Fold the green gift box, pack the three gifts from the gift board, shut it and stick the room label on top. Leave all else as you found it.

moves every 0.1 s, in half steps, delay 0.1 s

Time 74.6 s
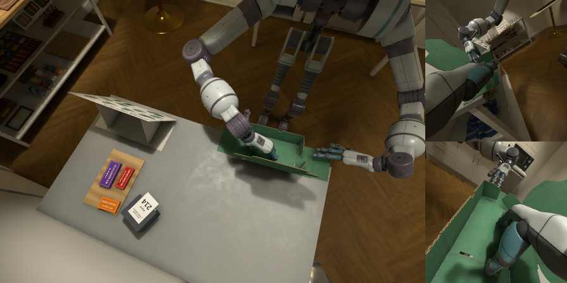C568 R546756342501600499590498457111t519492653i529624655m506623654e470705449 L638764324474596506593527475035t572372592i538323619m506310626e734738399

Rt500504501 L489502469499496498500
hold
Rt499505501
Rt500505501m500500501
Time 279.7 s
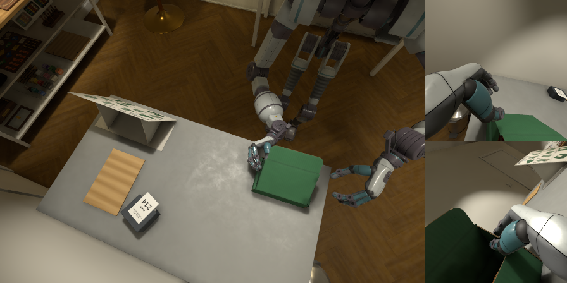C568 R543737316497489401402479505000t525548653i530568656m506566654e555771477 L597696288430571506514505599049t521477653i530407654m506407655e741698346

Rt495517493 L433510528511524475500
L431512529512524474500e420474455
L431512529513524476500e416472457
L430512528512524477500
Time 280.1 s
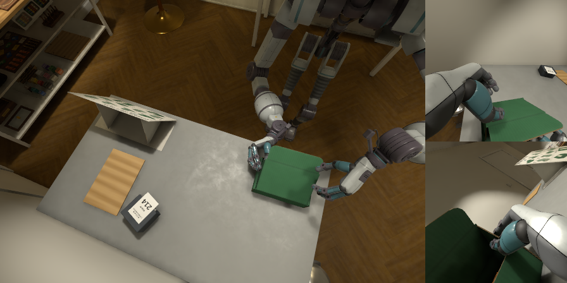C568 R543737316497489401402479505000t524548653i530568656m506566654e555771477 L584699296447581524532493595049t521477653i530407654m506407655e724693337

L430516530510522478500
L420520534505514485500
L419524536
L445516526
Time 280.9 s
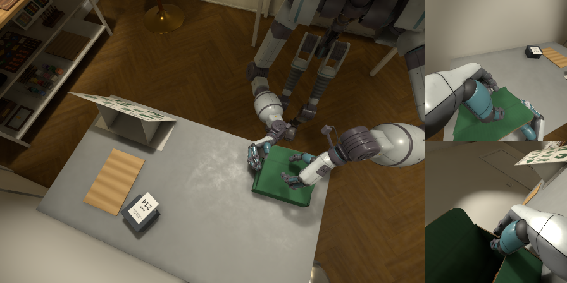C568 R543737316497489401402479505000t524548653i530568656m506566654e555771477 L564704306461585535542482589049t521477653i530407654m506407655e704693332

hold
Rt496526488i499483493m500498499 L505506509500492500500e510498501
Rt497528487i499481492m501497499 L514518527500478500500e522506506
Rt497529487 L517520536490476503500
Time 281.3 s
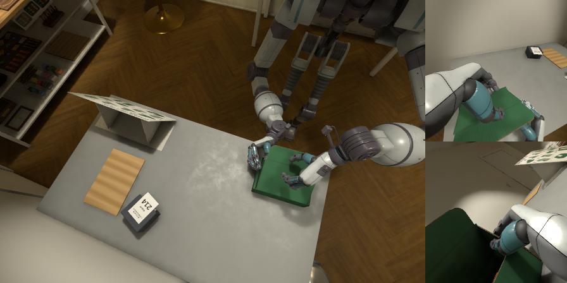C568 R543737316497489401402479505000t524549653i529568656m506566654e555771477 L565705307460585533538482591049t521477653i530407654m506407655e706693332

Rt497527488i500480492 L512514535476486507500
Rm500497499 L507510528468496510500
L505512525465500512500
L507516524463502513500
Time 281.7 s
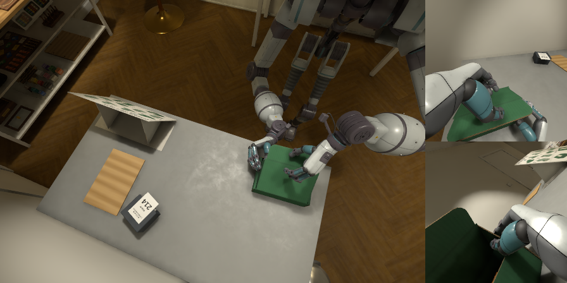C568 R543737316497489401402479505000t523549653i529568656m506566654e555771477 L567707312452587514530501595047t522475653i530407654m506407655e713698335

L504520523462502511500
L503528521464500510500t498503501e528536523
L502536515465500512500t497505501e528542528
L501542509465500512500e526550531
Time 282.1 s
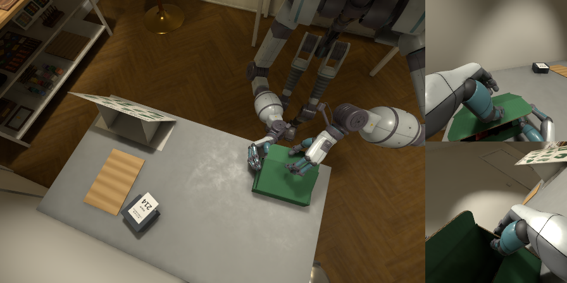C568 R543737317497489401402479505000t523549653i529568656m506566654e555771477 L568709316445583492529528591045t523473653i530407654m506407655e719705340

L498550501467500511500t497506500e520556534
L493552488479500508500e511542526
L489552474498500501500t497507500
L490540471508500498500
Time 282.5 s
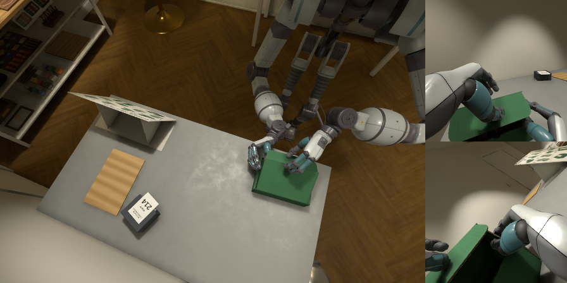C568 R543737316497489401402479505000t523549653i529568656m506566654e555771477 L568718315440577478527546585049t522477653i530407654m506407655e722712344

L495522480t497503500
L498508492502500499500t497500500
Lt497498500
Lt497497500
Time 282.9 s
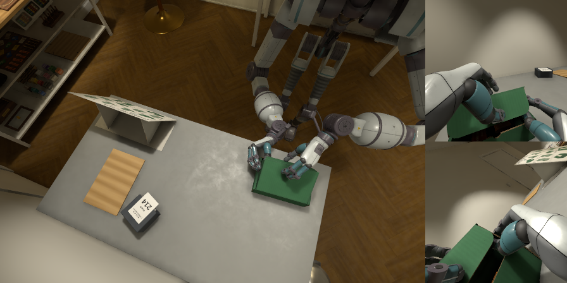C568 R543737316497489401402479505000t523549653i529568656m506566654e555771477 L567721313441579481528542587053t521481653i530407654m506407655e721712344

Lt497496500
Rt498514495i500490497m500499500
Rt499500500i500499500m500499500 Lt498495500
Rt500499500i500501500m500501500
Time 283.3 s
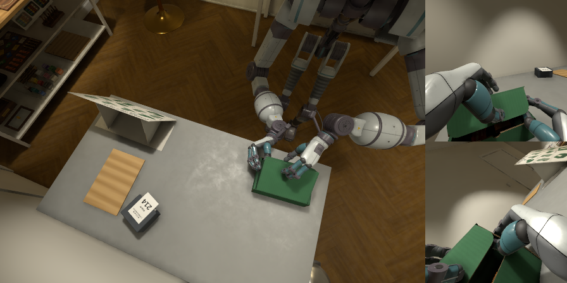C568 R543737316497489401402479505000t523548653i529569656m506566655e555771477 L567721313441579481528542587051t521479654i530407654m506407655e721712344

Lt498495500
Rt500500499i500501499m500502499 Lt500495499i500501500m500501500
Rm500502500 Lt501493499i500503500m500502500
Rt499496500i500505500m500506500 Lt501494499
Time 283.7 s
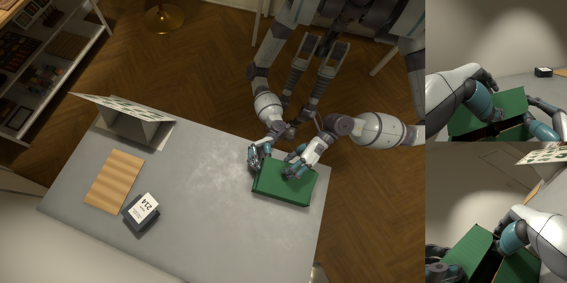C568 R543737316497489401402478505002t524546653i529571656m506568654e554771477 L567721313441579481528542587049t521477653i530409654m506407655e721712344

Rt498492500i500509499m500509500 Lt501496499i500501500
Rt497491500i500506499 Lt500498499i500499500
Rt496492500i500501499m499503500 Lt500499500i500498500m500501499
R502502511t496493500m499500500
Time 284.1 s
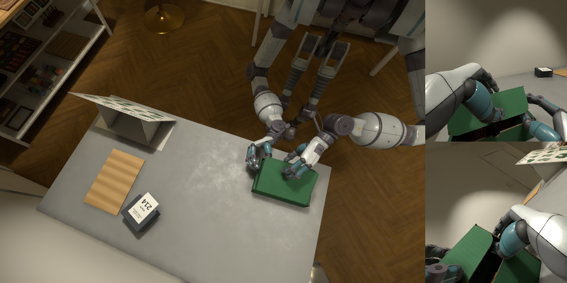C568 R543737316497490401402479505017t523540653i529577654m506577654e554771477 L567721312441579481528542587049t521477653i530409654m506407655e721712344

R505502532m500499500
R506502550t496497500 Lt500496500i500501500m500502500
R508500556 Lt499495499
R492496542504494502500t497500501e468490547 L499502498
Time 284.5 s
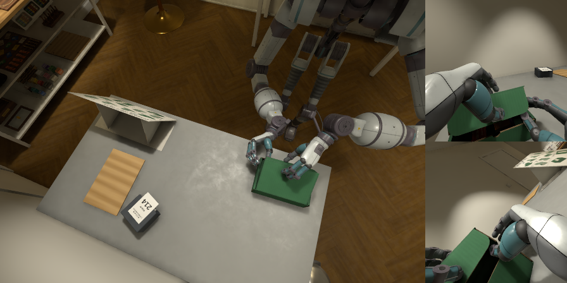C568 R544737325497490401402479505020t520535653i529576654m506576654e555771486 L567721312441579481528542587048t522477653i530409654m506407655e721712344

R469490518513482506500t500503500 Lt499497500
R449486500520474509500t502505500 Lt499498500
R445486493520470509500t502505500 Lt499499500i500499500
R449486484521468508500t502504500e364428514 Lm500502499
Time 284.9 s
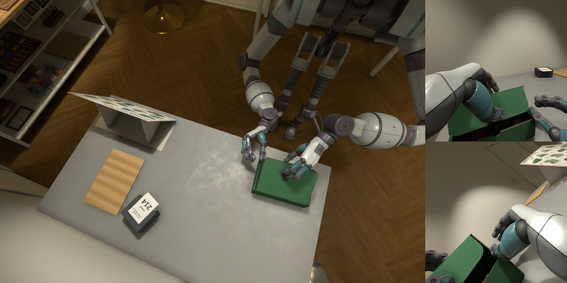C568 R536736327513502401404474487017t520538653i529576654m506576654e536764493 L567721312441579481528542587048t522476653i530409654m506406655e721712344

R456488473522468510500e360414495 Lt499500500
R463494461522470510500e367406479 Li500499500
R470498453524470509500
R475500450524468509500 Lt498498500i500501500
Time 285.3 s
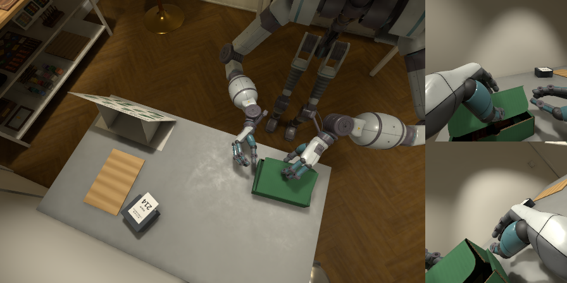C568 R529735320534518408412472462014t521541653i529576654m506576654e509746489 L567721312441579481528542587049t522477653i530408654m506407654e721712344

R476502449524468509500 Lt500496499
R476502452524470509500 Lt500495499i500502500m500502500
R478500455521474508500 Lm500503500
R480500458520476509500
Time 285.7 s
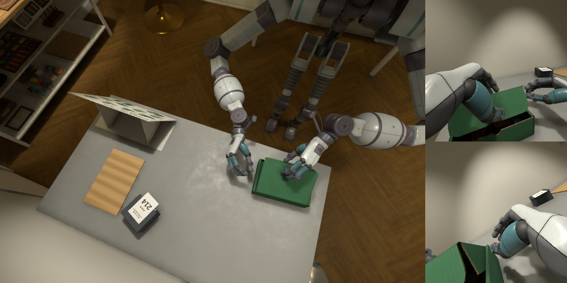C568 R525736310550533420423475441014t521541653i529576654m506576654e491725479 L567721312441579481528542587047t522476653i530410654m506407655e721712344

R486504462519478508500 Lt499497500
R489502462516480507500 Lt499498500i500499500m500503499
R493504465516480507500 Lt499499500
R494504466515482505500 Lm500502500
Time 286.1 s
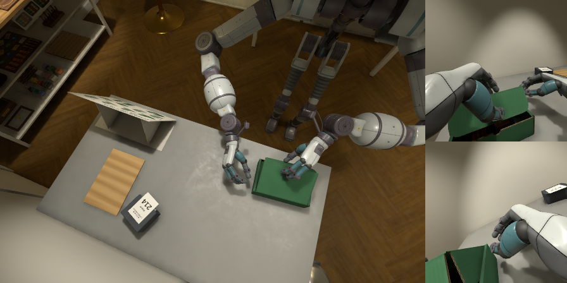C568 R524738303559544433434479428014t521541653i529576654m506576654e482707468 L567721312441579481528542587047t522476653i530409654m506407654e721712344

R492504467515484505500 Li500499500
R497506467513482506500 Lt499499500m500501500
R497502467513482506500 Li500499500
R498506466513484506500
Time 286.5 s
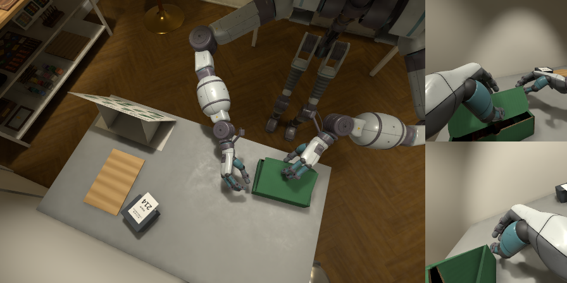C568 R523739297566551444444484419014t521541653i529576654m506576654e478689455 L567721312441579481528542587049t522477653i530408654m506407655e721712344

R496506465513484506500
R498508466513484506500 Lt499498500m500502500
R496506463516482507500 Li500501500
R497510453520478509500e542382387
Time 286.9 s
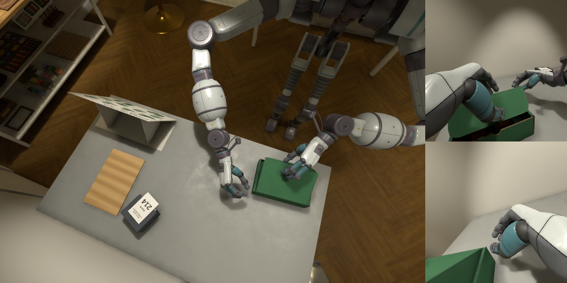C568 R522741290570558457455490411014t521541653i529576654m506576654e480669439 L567721312441579481528542587049t522477653i530408654m505407655e721712344

R499510444521474511500e560400374
R517518443521476511500e569430382
R539522451517482509500 Li500499500
R556520473 Lt499499499
